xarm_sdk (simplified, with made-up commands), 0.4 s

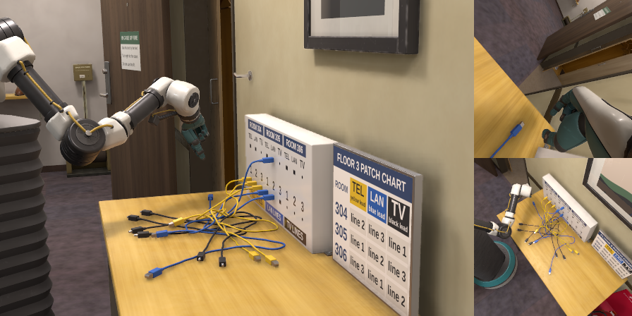R 523 -349 139, 35 -19 -92, 47 88 0, 16, tips 15 25 124, 15 69 125, 6 44 74, -10 40 66, -21 39 60. Base. Camera -726 -1791 496, 68 70 -19, 71 -70 -2
arm.set_servo_cartesian([522.5, -349.2, 138.8, -180.0, 23.3, 151.9])
arm.set_gripper_position(143)
arm.move_thumb(14.9, 25.2, 124.2)
arm.move_index(15.2, 68.8, 125.4)
arm.move_middle(6.4, 43.8, 73.8)
arm.move_ring(-9.8, 40.4, 66.3)
arm.move_little(-21.4, 39.1, 59.9)
base.move(0.0, 0.0, 0.0)

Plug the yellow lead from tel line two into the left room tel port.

arm.set_servo_cartesian([460.2, -401.1, 138.0, -180.0, 12.8, 153.7])
arm.set_gripper_position(142)
arm.move_thumb(14.9, 25.3, 124.2)
arm.move_index(15.4, 68.6, 125.5)
arm.move_middle(6.4, 43.9, 74.0)
arm.move_ring(-9.8, 40.5, 66.4)
arm.move_little(-21.5, 38.7, 59.8)
